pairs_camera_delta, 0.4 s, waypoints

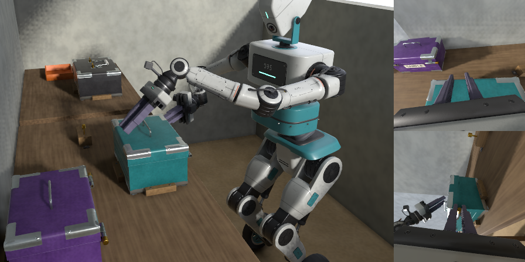R -125 -39 1585, -54 41 -73, 9 89 44, 13. L -229 -13 1315, -67 74 -4, -44 -35 82, 34. Base. Camera 698, 1 -92 -39

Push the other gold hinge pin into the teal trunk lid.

R: position x=+1 y=+1 z=-2 rotation rx=+0.0 ry=-0.7 rz=-0.4 grip=+15 | L: position x=+0 y=+1 z=+0 rotation rx=-0.3 ry=+0.0 rz=+0.4 | base forward=+0 left=+0 turn_left=+0.0
